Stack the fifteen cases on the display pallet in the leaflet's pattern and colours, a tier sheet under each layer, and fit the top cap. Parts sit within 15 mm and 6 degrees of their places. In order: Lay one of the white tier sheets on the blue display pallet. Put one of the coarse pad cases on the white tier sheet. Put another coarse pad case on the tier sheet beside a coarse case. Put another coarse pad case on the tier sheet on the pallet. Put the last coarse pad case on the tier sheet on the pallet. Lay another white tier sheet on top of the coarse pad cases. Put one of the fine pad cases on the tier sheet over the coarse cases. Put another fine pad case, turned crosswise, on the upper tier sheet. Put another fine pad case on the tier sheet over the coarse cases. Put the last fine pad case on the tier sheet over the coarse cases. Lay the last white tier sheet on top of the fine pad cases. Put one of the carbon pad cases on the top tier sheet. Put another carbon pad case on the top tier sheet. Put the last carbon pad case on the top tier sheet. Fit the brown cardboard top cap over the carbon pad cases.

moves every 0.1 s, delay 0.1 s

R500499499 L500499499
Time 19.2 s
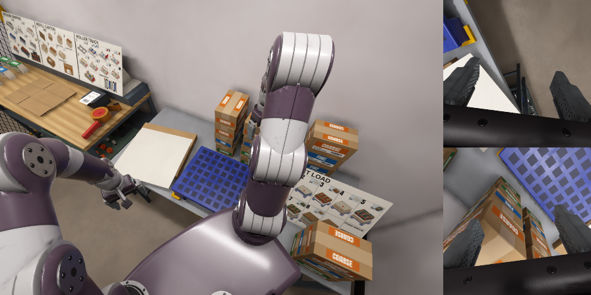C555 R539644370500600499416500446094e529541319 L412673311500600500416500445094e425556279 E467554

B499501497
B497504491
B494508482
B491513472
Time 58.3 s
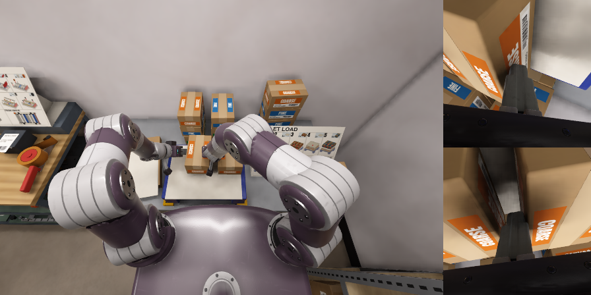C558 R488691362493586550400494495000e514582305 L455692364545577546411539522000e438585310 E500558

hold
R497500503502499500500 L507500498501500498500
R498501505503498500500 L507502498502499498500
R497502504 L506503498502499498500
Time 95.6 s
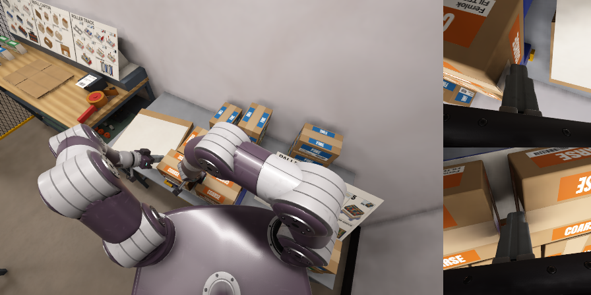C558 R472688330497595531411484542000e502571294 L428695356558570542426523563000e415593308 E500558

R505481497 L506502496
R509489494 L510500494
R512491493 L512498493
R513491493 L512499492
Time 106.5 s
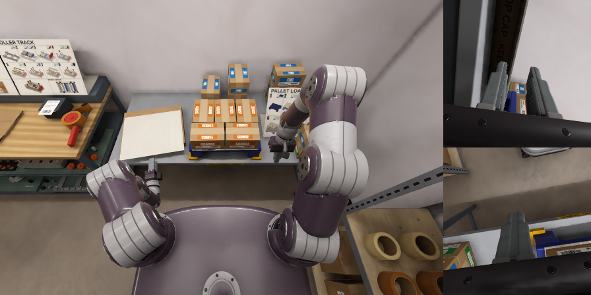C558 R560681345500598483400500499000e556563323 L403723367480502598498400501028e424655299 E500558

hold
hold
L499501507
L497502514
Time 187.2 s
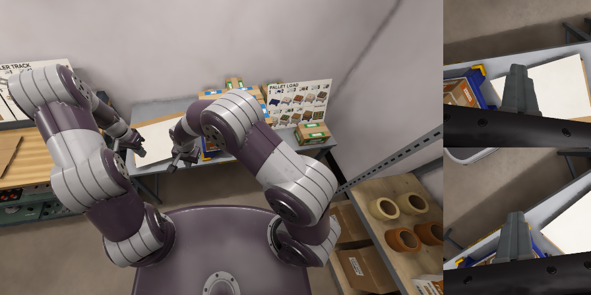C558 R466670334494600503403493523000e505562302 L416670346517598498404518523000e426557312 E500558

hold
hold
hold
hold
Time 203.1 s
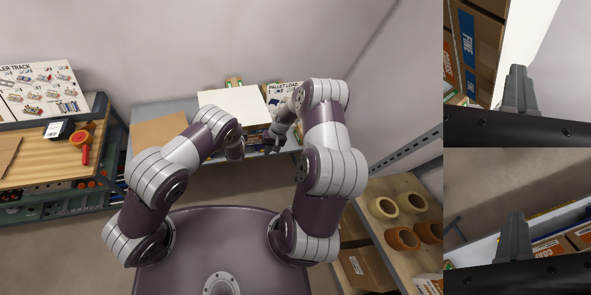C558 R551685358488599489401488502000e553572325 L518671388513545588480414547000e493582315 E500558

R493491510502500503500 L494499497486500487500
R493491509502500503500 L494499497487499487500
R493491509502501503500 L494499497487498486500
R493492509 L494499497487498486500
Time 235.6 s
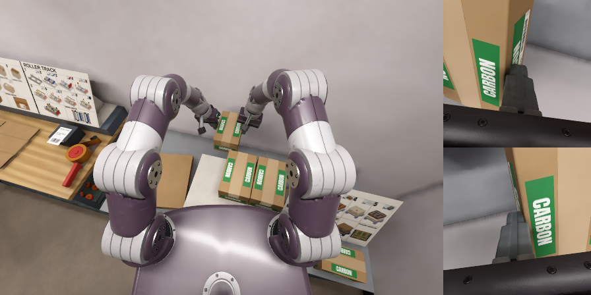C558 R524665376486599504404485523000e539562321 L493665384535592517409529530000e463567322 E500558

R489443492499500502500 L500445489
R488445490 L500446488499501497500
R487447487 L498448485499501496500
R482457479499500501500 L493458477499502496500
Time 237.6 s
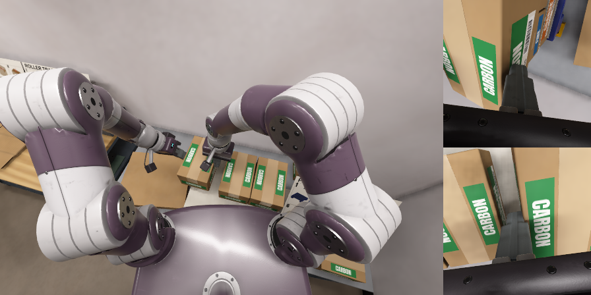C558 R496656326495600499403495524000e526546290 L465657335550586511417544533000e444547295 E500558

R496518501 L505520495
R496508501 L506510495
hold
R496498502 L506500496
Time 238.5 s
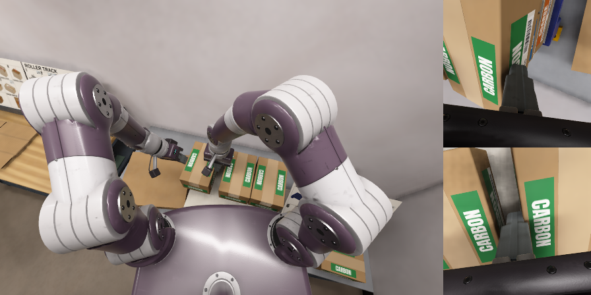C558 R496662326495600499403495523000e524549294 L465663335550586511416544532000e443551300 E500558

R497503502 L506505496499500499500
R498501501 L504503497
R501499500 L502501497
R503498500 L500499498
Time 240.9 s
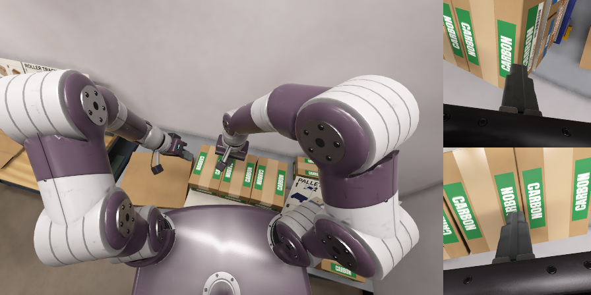C558 R506647325493600501403493523000e535540283 L470649334550586511416545531000e448542289 E500558

hold
hold
hold
hold
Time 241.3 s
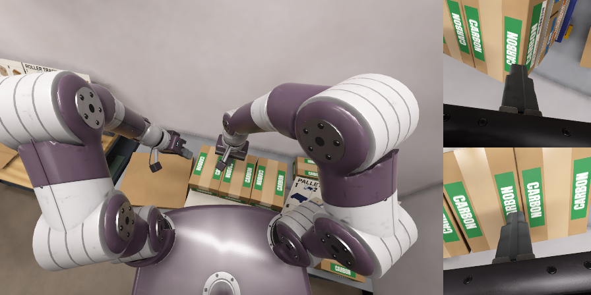C558 R506647324493600501403493523000e535540283 L470648333551586511417545531000e448542288 E500558

hold
L501499499
R501500498 L501499499
L501499499
R501499499
hold
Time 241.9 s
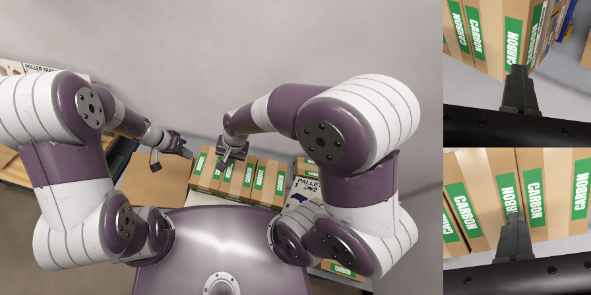C558 R506647324493600501403493523000e535540283 L470648333551586511417545531000e448542288 E500558

hold
R500497499 L500497499
R500491499e500492500 L500491499e500492499
R501483499e500483501 L501483499e500484500
R501477499e499476502 L501476499e500476502
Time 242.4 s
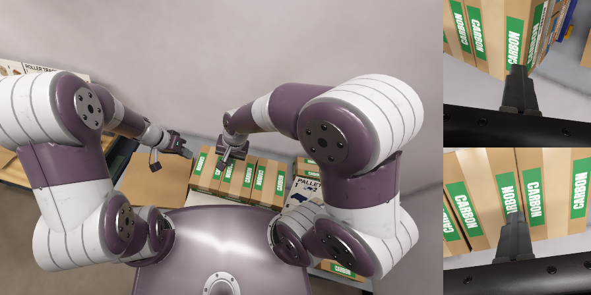C558 R506646324493600501403493523000e535539282 L470647333551586511417545531000e448541288 E500558

R500473499e500475500 L500473499e500474499
R500471500e501475498 L500472500e500475497
R501473499e501477498 L501473499e500476497
R501478499e500478501 L501477499e500477500
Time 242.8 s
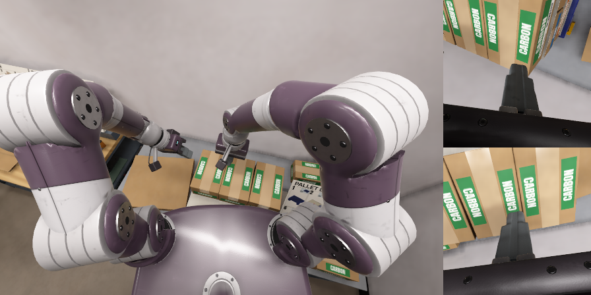C558 R506645324493600501403493523000e536538282 L470646333551586511417545531000e448540287 E500558

R500485499e497481505 L501484499e499481505
Le499490505
hold
hold
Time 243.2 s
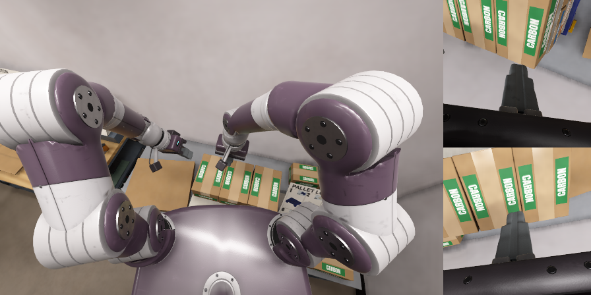C558 R506647324493600501403493523000e535540283 L471648333551586510417545531000e448542288 E500558

R501498499
hold
hold
B501494498
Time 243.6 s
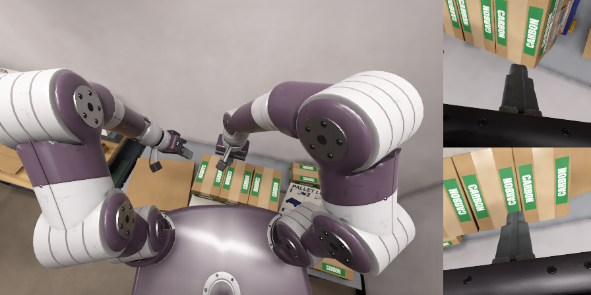C558 R506646324493600501403493523000e535539283 L471647333551586511417545531000e448542288 E500558

B502483492
L503499500 B502472486
B503461481
B504452477
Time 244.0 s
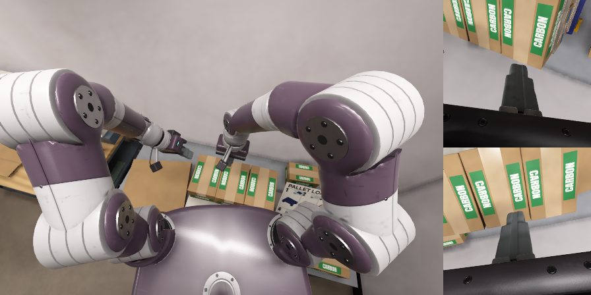C558 R508646324494600501403494523000e541539282 L472648333551585511417546531000e454542289 E500558

B505444473
B505439470
B505436469
B504435469
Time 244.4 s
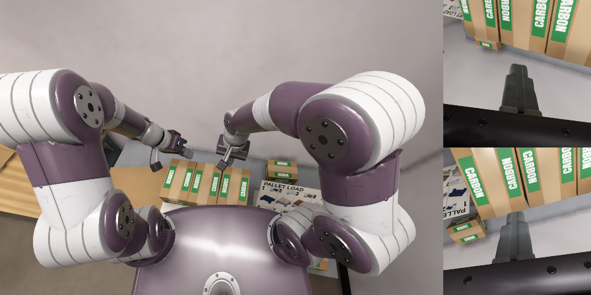C558 R506646324493600501403493523000e539539282 L471647333551586510417545531000e452542289 E500558

B504435469
B505439470
B505445473
B504452477
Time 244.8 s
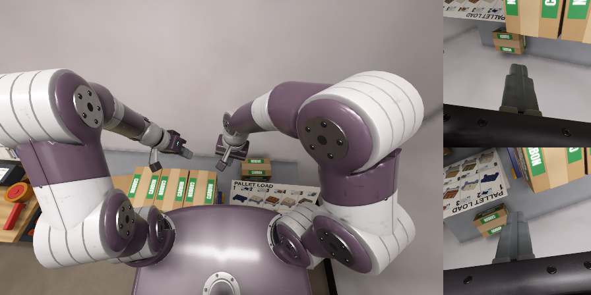C558 R506646324493600501403493523000e537539283 L470647333550586511416545531000e450542289 E500558

B503462481
B502473487
B501484492
hold
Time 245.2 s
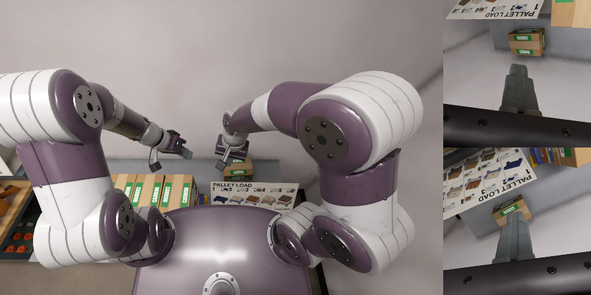C558 R505646324493600501403493523000e533539282 L469647333550586510416545531000e446542288 E500558

hold
hold
hold
hold
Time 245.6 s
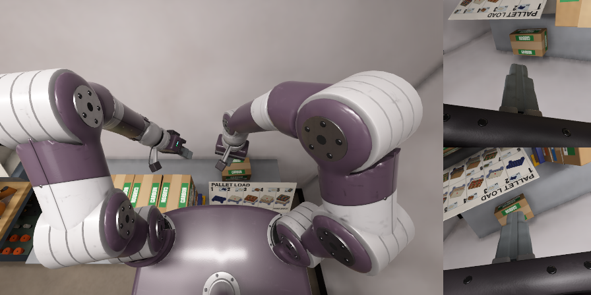C558 R506646324493600501403493523000e536539283 L471648333551586511417546531000e449542288 E500558

hold
hold
hold
hold
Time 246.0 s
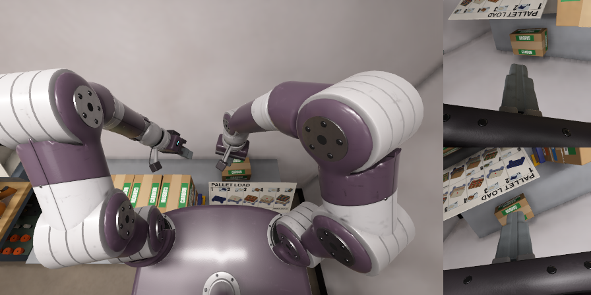C558 R506646324493600501403493523000e535539283 L470647333550586511417545531000e448542288 E500558

R504506504501499500500 L502506503500499501500
R510514509502498501500 L505514507499498501500
R516522515503498502500 L509522512498497502500
R521529521504497502500 L511528516497496503500
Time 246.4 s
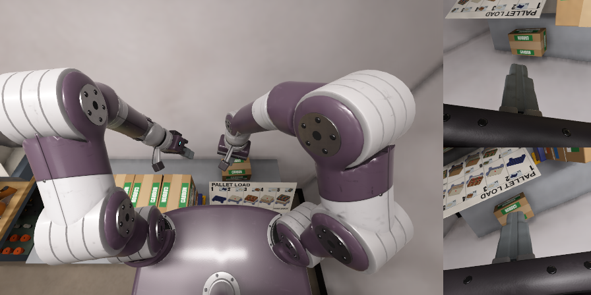C558 R509651327492600502402492521000e535542288 L472652336549586510415545529000e449545295 E500558

R524535524505496502500 L512534519497495503500
R525537526506495503500 L512536520498495503500
R526537526506495503500 L513537519498495504500
R526537525506495502500 L513536518497494504500
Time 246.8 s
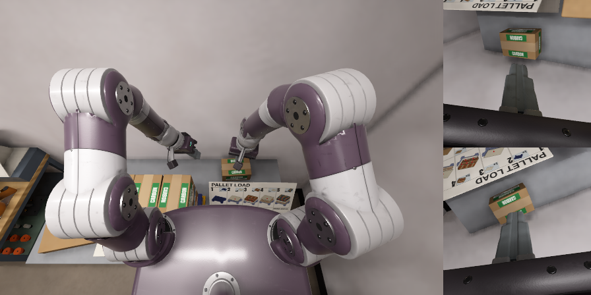C558 R518666337487599508402486513000e537551300 L477667344545589509412542521000e452556309 E500558

R526537525506496502500 L513536519497494503500
R525537525506496503500 L513536519498495503500
R525537525506495503500 L513536519498495503500
R525537525506495503500 L513536519497495503500
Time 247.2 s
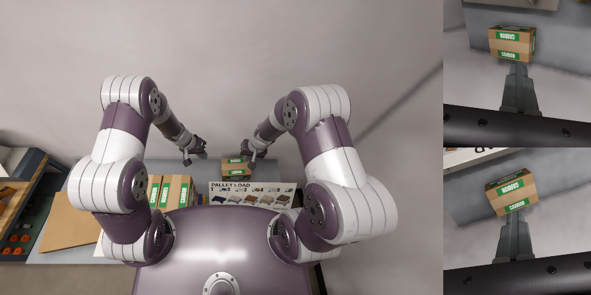C558 R529683349481597513402480506000e544568309 L483683352540592507409539512000e458570321 E500558

R524537526506495503500 L513536519497495503500
R523536527506495503500 L513536519498495503500
R523536526506495503500 L513536518498495503500
R523536526505495503500 L513537518497495503500
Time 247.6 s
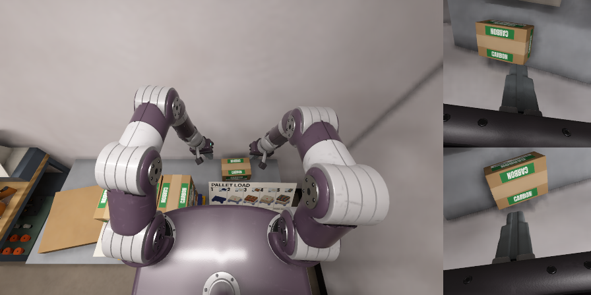C558 R539699361475595518403475496000e552588315 L488700361535594504406535504000e464585330 E500558

R522538525505495503500 L512538517497495502500
R520540523505496503500 L511539516498495502500
R515543517504497502500 L508543512499496502500
R509546511503498501500 L505546507
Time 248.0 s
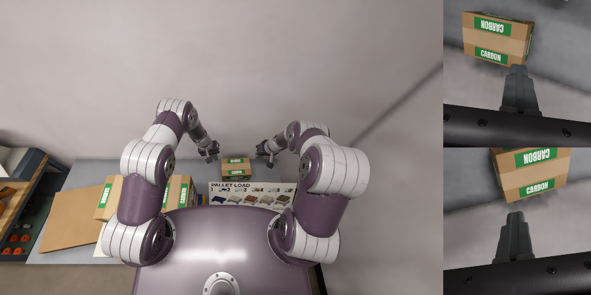C558 R547717371469593521405471488000e559609321 L493717368531595501405531496000e469603336 E500558

R504544505 L502545503
R501539501 L500540501
R500529500 L499530500
R499519500 L498519499
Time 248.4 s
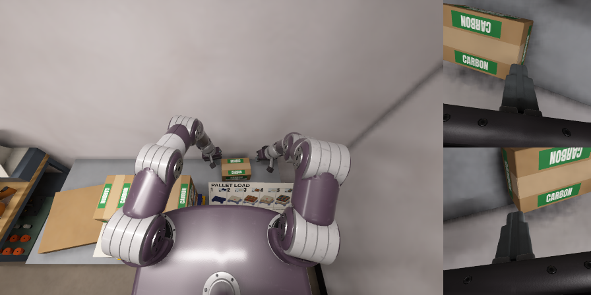C558 R549736373468592521406470486000e560626322 L495736369530595501405530495000e469621336 E500558

R499508500 L499508500
R499502499 L499502500
R499499499501500500500
hold
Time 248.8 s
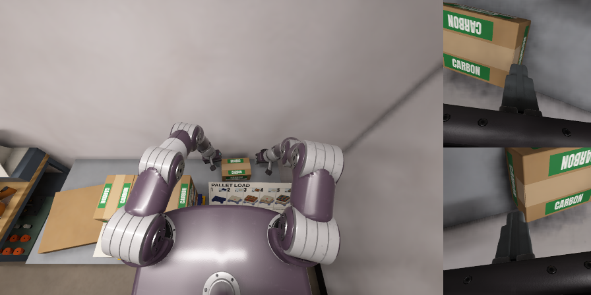C558 R549740373468592522405470486000e560629322 L494740369531595502405531495000e469624336 E500558

hold
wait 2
R499498499
hold
hold
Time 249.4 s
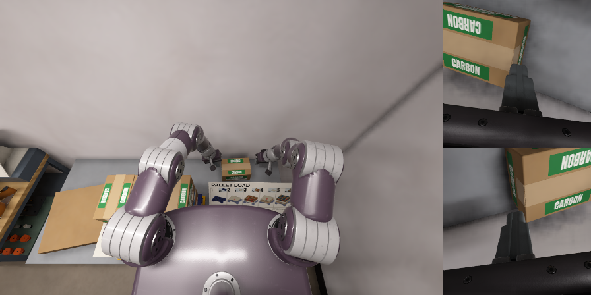C558 R549739373468592523406470486000e560629322 L494740369531595502405531495000e469624336 E500558

R499499499 L499499499
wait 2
R499507498 L498508499
R498517497 L498517499
R498525497 L498525499
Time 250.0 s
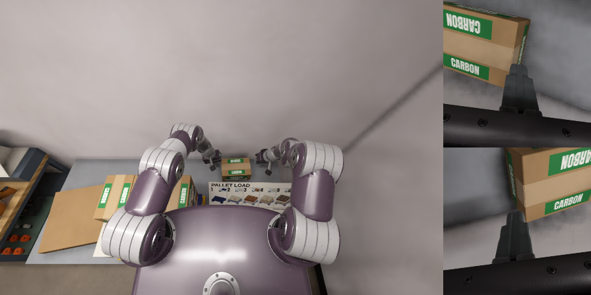C558 R549742373468592523406470486000e560632322 L494743369531595502405531495000e469628336 E500558

R499528498 L499528500
R499525498 L499525500
R498519499 L500519500
R494510499 L505510499
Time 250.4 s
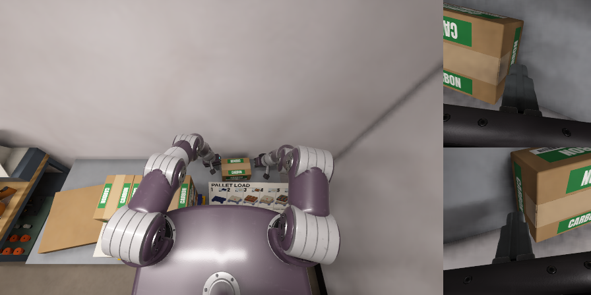C558 R548753373468592522406470486000e559644321 L494754370530595501405531495000e468640333 E500558

R489502498 L510503499
R488498498 L512499500
R488498498 L511498499
R492495498 L507494500
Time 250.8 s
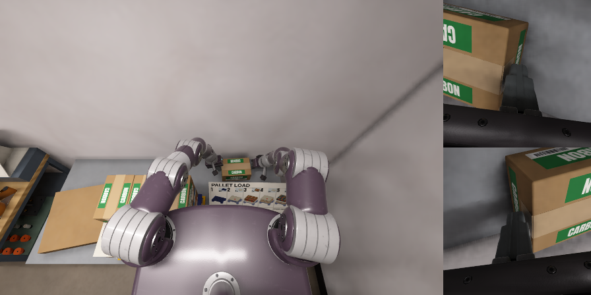C558 R545755373468592523405471486000e556644321 L498756370530595502405530494000e471642332 E500558

R494490498 L505488501500500499500
R495484497 L504481501
R495479498 L504478500
R495481498 L504479500
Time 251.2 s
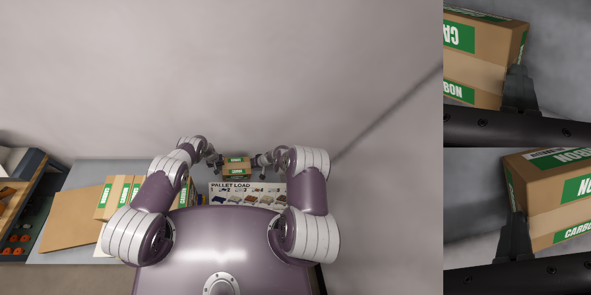C558 R544750372469592523405472487000e556637321 L498751370530596502405530494000e471635334 E500558

R495486497 L504484499
R495493497 L504491499
R495497498
hold
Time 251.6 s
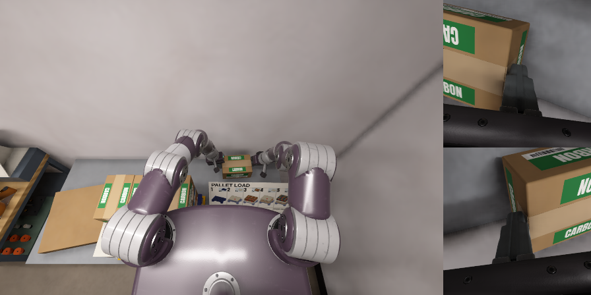C558 R544745373469592523405472487000e556633322 L498746370529596502405529494000e472631335 E500558

L503498500
R495498497 L503496500
R495491497 L503489500
R495482498 L504480500
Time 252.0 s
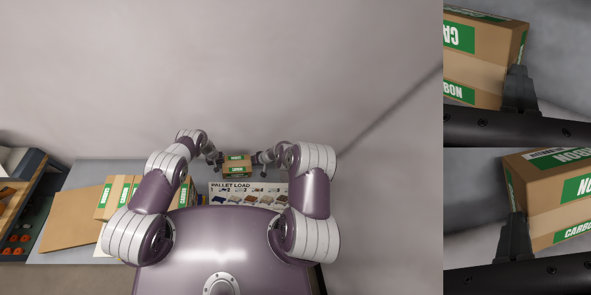C558 R544744372469592523405472486000e556632321 L498745369529596502405529494000e472629335 E500558

R494470498 L503468500
R493459497 L502457499
R487452494500499503500 L496450497
R480450492 L489448494
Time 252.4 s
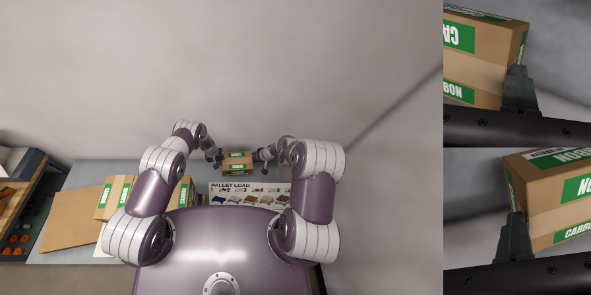C558 R544733372470592523405472487000e556621321 L498734369529596502405529494000e472617336 E500558

R471453489499499504500 L481451491499500497500
R464457487499499505500 L475455489499501496500
R460460485 L470458487499501496500
R458461484500498505500 L468460486499501496500
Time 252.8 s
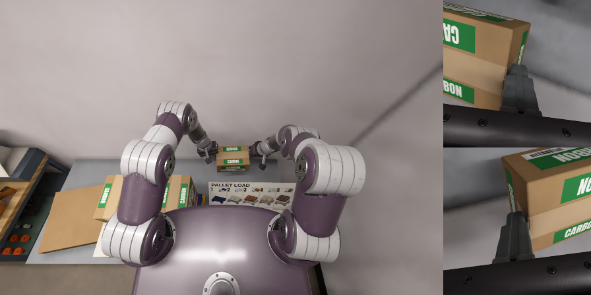C558 R533710368467591523406469487000e549598314 L487711366531595503405531495000e462591333 E500558

R457462484499498505500 L467461485499501496500
R457462484499499505500 L468461484
R457462484499499505500 L468462485498501497500
R458462484 L468462485
